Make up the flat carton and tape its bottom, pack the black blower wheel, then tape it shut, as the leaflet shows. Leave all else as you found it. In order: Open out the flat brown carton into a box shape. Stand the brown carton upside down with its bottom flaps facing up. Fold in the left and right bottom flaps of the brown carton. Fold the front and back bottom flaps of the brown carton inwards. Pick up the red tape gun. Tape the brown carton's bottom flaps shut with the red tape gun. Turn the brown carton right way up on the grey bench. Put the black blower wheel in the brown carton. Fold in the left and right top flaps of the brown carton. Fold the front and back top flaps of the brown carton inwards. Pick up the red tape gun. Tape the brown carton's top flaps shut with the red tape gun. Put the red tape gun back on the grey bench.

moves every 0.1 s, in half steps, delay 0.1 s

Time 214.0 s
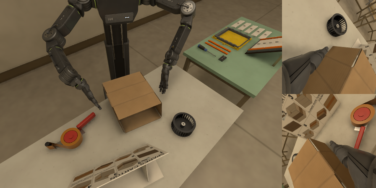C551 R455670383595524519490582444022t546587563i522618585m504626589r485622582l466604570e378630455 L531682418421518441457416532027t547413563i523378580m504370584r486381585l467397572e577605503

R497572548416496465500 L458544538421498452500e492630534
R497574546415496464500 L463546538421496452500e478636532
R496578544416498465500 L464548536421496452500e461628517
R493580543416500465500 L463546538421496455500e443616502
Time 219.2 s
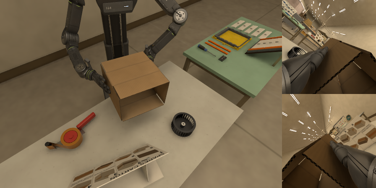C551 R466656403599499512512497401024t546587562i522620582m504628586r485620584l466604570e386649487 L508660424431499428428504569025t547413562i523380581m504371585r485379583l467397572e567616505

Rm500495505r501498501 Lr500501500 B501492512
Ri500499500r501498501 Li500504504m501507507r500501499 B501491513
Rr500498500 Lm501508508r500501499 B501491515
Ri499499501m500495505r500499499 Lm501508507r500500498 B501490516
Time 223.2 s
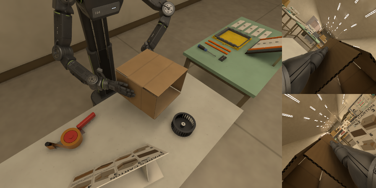C551 R490656398588499547547497412025t546587562i523620581m504629585r485622581l466604570e386649447 L522660432461499408408504539025t547413562i522380581m504371585r485377580l467397572e548617529

Li500502502 B501491513
Li500502503 B501492512
Rm500491510r500496504 Li500504505 B500493511
Rr500496505 Li500503504 B500495509
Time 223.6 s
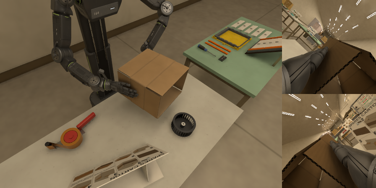C551 R493656398586499551551497414025t546587562i523620581m504629585r486622581l466604570e387649443 L523660433465499406407504535025t547413562i522379581m504371585r485377580l467397572e545617531

Rm500491509r500497504 Li500504505 B500496507
Rm501489511r500496504 Li500504504 B501497505
Rm501488511
Ri500500501m501490509
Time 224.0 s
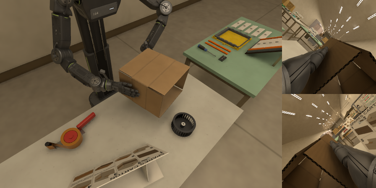C551 R494656398585499553552497415025t546587562i523620581m504629586r485622582l466604570e387649441 L524659434467499406406504533026t547413562i522379581m504371585r485377580l467397572e544617532

Rr500496504 B500499501
Rr500497503 B500498503
Ri500499501m501491508 B500497505
Ri499498502 Li500504504 B500497506
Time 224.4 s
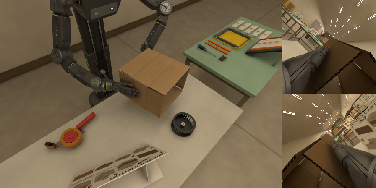C551 R495656398585499553553497415025t546587562i523621582m504629586r485621582l466604570e388649440 L524660434467499406406503533025t547413562i522380581m504371585r485377580l467397572e544617532

Rm501491509 B500496507
Ri500499500r501497504 B500494509
Ri500501499 Li500504505 B501493511
Ri500500499 Lm501511510 B501492512
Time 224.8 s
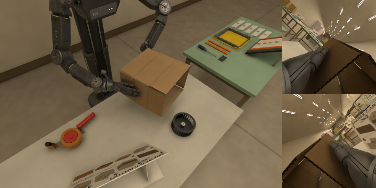C551 R496656398584499555555497416025t546587562i522620582m504629586r485621582l466604570e388649438 L525660435469499405405503531025t547413562i522380581m504371585r485377580l467397572e542617533

Rm500491509 B501492513
B501491514
Ri500499501 Li500503503 B501491515
Lm501510510 B501490516
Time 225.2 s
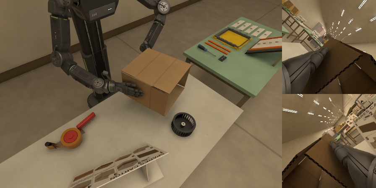C551 R499656398582499558558497418025t546587562i522621580m504629585r485622582l466604570e389649434 L526660436473499404404504527025t547413562i522380582m504372586r485377580l467397572e540617535

B501490517
Rm500490510 B501489517
B501489517
Ri500499502r500497504 B501489518
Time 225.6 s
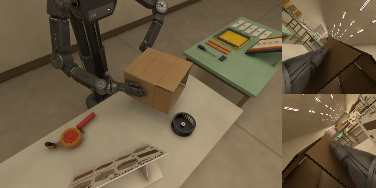C551 R502656398579499562562497421025t546587562i522621581m504629585r485622582l466604570e391649429 L527660438477499403403504523025t547413562i522380582m504371586r485377580l467397572e536617537

B501489518
Rm501490510r500497503 Li501502503 B501489518
Ri500499501r501494506 B501489517
Rr501493507 Li501502503 B501489517
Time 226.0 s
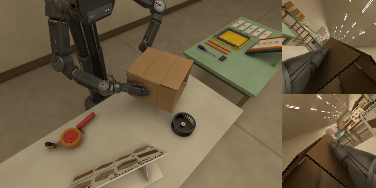C551 R505656399576499565565497424025t546587562i522621581m503629585r485622582l466604570e393649424 L528660439482499402402504518025t547413562i522380582m504371586r485377580l467397572e533617540

Rr500498502 Li500502502 B501489517
Rr500499500 B501490516
Rr500500499 Li500503503 B501491515
Rr500500499 B501492514
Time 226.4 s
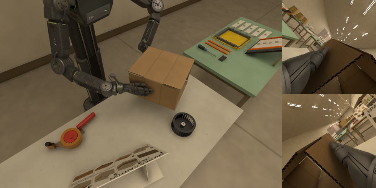C551 R508656400572499569569497428024t546587562i522620581m504628587r485619585l466604570e395649419 L530660441488499401401504512025t547413562i523380582m504370585r485376580l467397572e529617542

Rm501492508r500500499 Li500502501 B501492513
Ri500500501r500499499 Lm500512511 B501493511
Rr500499498 Li500501500 B500494510
Rr500499498 Li500501500 B500495509
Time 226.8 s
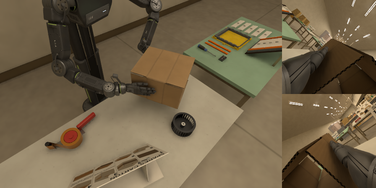C551 R511656400570499572572497430025t546587562i522621581m504629586r485620584l466604570e397649416 L531660443491499400400504509025t547413562i522380583m504371586r485376580l467397572e526617543

Ri500498503r500499498 Li501501499 B500495507
Ri500497504r500498500 Li501501499 B501496505
Rr500499500 Li501500498 B501497504
Rm500491509r500499501 Li501499497m502510509
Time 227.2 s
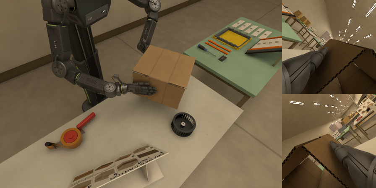C551 R512656401568499573573497432026t546587562i523621581m504630585r485621580l466604570e398649414 L531660444493499400400503507024t547413562i522381583m503372587r485376580l467397572e524617544

Ri500497504 Li501498496
Rr499499502 Li501498495m502509509 B500500501
Ri500499500m501490510 Li501498495 B500498503
Ri500497503r500499503 Li501498495 B500497505
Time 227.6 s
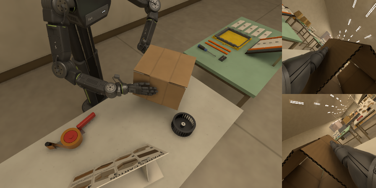C551 R513656401568499574574497432025t546587562i523620582m503629585r485621580l466604570e398649413 L531660444494499400400503506026t547413562i523378580m503372586r485376580l467397572e524617544

Ri500500498 Li501498495 B500496506
Ri500501498r500498503 Lt502501500i500501502 B500495508
Rr500498503 Li499502504 B500494509
Ri500501500 Lm501512512 B501494511
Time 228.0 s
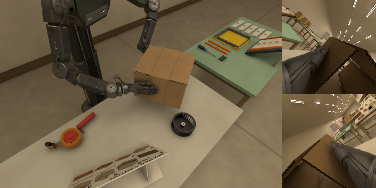C551 R514656402566499575575497434024t546587562i522619582m504629586r485622580l466604570e399649412 L532660444495499400400504505027t547413562i524377575m504370584r485376580l467397572e523616544

Ri500500501r500497504 Lt503501500i499502503 B501493512
Ri500500501 Li500501502 B501492513
Lt497499501 B501491514
Rr501497504 Li500501502 B501490515
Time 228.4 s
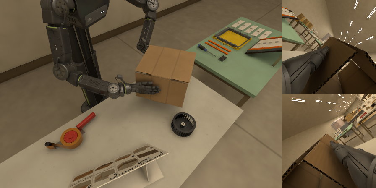C551 R516656402564499577577497436025t546587562i522620581m504629585r485622581l466604570e401649409 L532660446498499400400504502027t549414562i523378579m504370585r485376580l467397572e520616545

Rm500490509 Lt497499501i500502503 B501490516
Ri500500499 Li499503504m501512511 B501489517
Lt501500500 B501489517
Ri500500499m500490510 Lm501513512 B501489518
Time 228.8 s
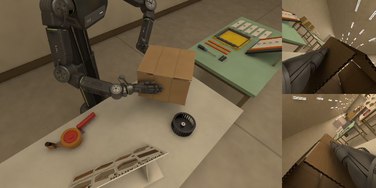C551 R519656403560499580580497440025t546587562i522620582m504629585r485622581l466604570e404649405 L533659448503499400400504497026t546413563i523378580m504371585r485376580l467397572e516616546

Li500503503m501512511 B501489518
Rr501496504 Li500503503 B501489518
B501489518
Rr501497504 B501489518
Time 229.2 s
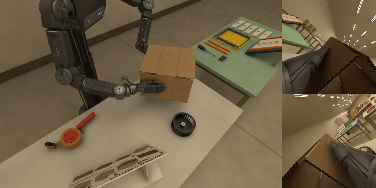C551 R522656405556499583583497444025t546587562i522620581m504629585r485622581l466604570e407649400 L534660450508499400400504492025t547413563i522379581m504372586r485376580l467397572e512617548

Rr501496504 B501489517
B501490516
B501490516
Li500502503m501511510 B501491515
